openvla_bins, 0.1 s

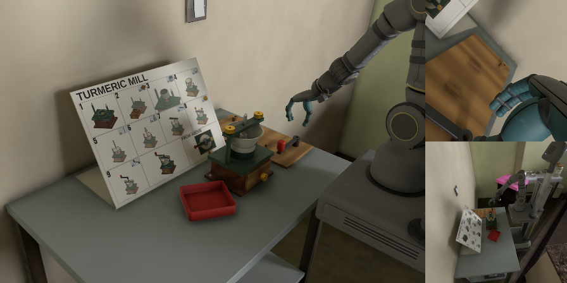R 265 -66 1213, -5 87 49, -73 -37 58, 38, tips 13 14 104, 17 65 105, 3 65 105. Base. Camera 640, 5 -86 -50

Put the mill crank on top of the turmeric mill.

129 129 128 128 128 128 121 128 128 128 128 128 128 128 128 128 128 128 128
